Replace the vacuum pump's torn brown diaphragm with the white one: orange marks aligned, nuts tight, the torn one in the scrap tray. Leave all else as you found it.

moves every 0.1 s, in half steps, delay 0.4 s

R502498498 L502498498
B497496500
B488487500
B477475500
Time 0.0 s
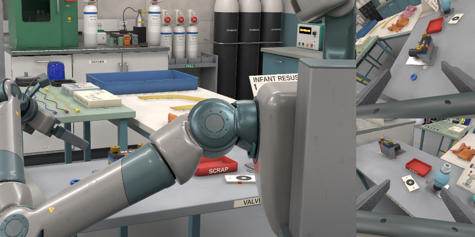C512 R593587663426551543552503585128e688623620 L431588632540550577574532441128e429613524

B469465500
B464459500
B464460500
B469466500
B479476500
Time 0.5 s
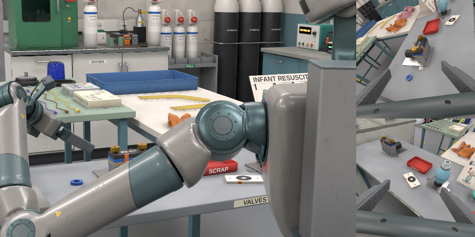C512 R599588657426552543552503585128e693623616 L437589626540550577574531441128e434613519

B490488500
hold
hold
hold
L504494494
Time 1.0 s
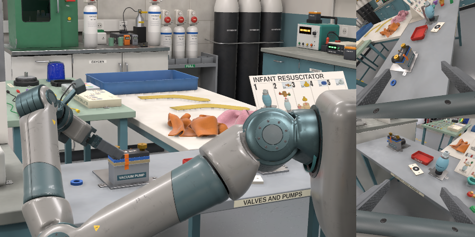C512 R618587640426551543552503585128e711623599 L456588610540550577574532441128e452613503

hold
hold
hold
hold
hold
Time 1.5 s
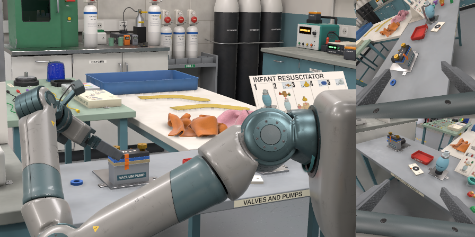C512 R617587641426551543552503585128e712623599 L455588610540549577574532441128e453613502

hold
R502496498 L502494498
R502486498e500488500 L502484498e500486500
R502468498e500470500 L502468498e500468500
R502448498e498452502 L502448498e498452502
R502434498e498438508 L502434498e496440504
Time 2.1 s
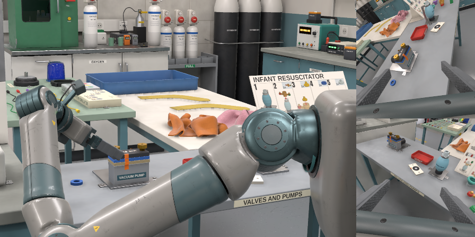C512 R618587641426551543552503585128e712623599 L455588610540550577574532441128e453613502

R502434498e498438506 L502432498e496438504
R502436498e498438504 L502434498e496438502
R502440498e498442502 L502438498e498442502
R502444498e500446500 L502442498e500444500
R502454498e500454492 L502454498e504452498
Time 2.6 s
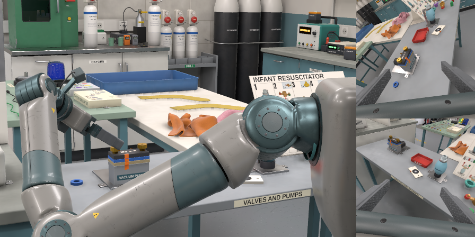C512 R618581641426551543552503585128e712617599 L455581610540550577574532441128e453607502

Re500472490 L502472498e506468496
hold
hold
R502496498
hold
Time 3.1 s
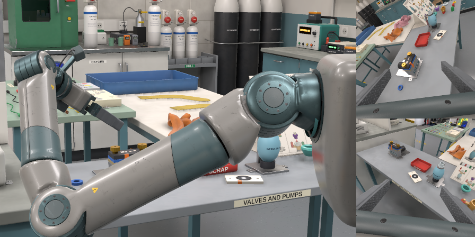C512 R617568641426551543552503585128e712605600 L455569610540550577574532441128e452595503

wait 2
L516508528498500496460
L531522559498500492460
L546538595496500486460
L554546613496500484471
L558550621496500482500
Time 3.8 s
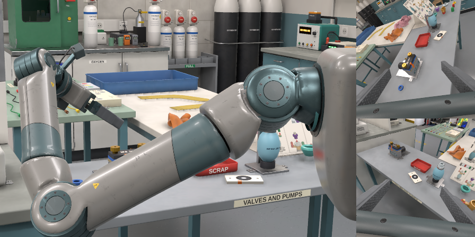C512 R617567641426551543552503585128e712603599 L455568610540550577574532441128e453593502

L560550623496502482500
L562550625496500482500
L560550627496500482500
L560550627494500482500
L558550623494500484500
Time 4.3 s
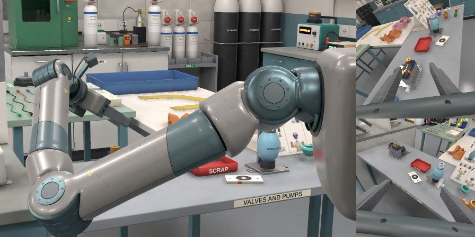C512 R617567641426551543552503585128e712603599 L464577631545548575577522440070e451591509

L552544611490500488500
L544538599488498494500e492458592
L537530587486498498500e498464594
L529526574480498504500e510484600
L523520564474498510500e524504610
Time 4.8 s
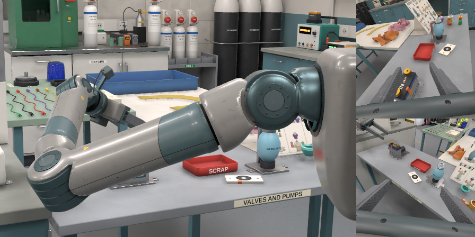C512 R617567641426551543552503585128e712603599 L476587656552545572578510438070e446584525

L517512554468498517500e530502616
L511504538464498523500e526482610
L502496522462498529500e522464602
L494490508461498533500e522454598
L488486500459498533500
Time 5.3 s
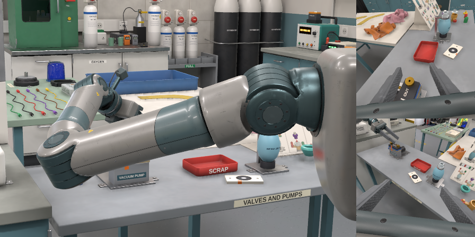C512 R617567641426551543552503585128e712603599 L482594673552555566578502437070e447579544

L486484494459498533500
L488484494459500535500
L486484492459500535500
L488482492459500535500
L488480492461500535500e544438589
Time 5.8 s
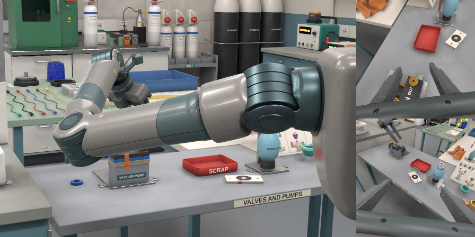C512 R617567641426551543552503585128e712603599 L482594677540577550578500438070e451573564

L488480492461500535500e541424581
L486480492461500535500e541414575
L488488492463500531500e541420565
L490510492472500524500e531444547
L494530494482500516500e518472526
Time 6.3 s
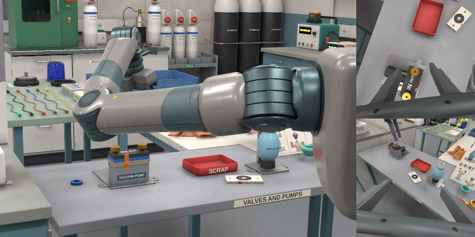C512 R617567641426551543552503585128e712603599 L479591676518596522578500438070e459564583

L496530496e508488512
hold
hold
hold
hold
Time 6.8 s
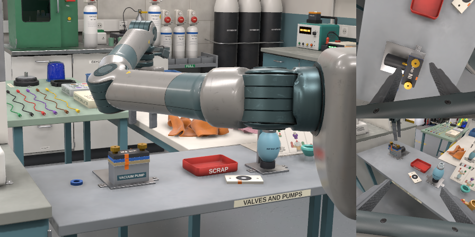C512 R618568641426551543552503585128e712603599 L477593675500600501578500438070e464550594

hold
hold
L504494496
hold
hold
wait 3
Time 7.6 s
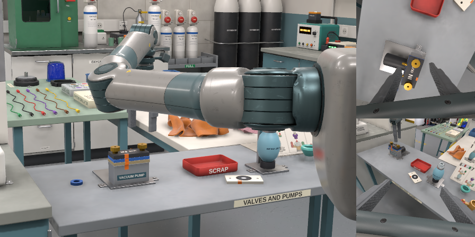C512 R617567641426551543552503585128e712603599 L477595675500600500578500438070e464550594

Le502488504
Le498472502
Le494460496
Le494456498
Re498500500 Le498458498
Re498502498 Le500458498
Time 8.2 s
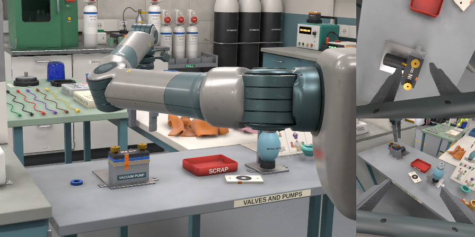C512 R617567641426551543552503585128e712603599 L477594675500600500578500438070e464549593

Le500460500
Le502462502
hold
hold
hold
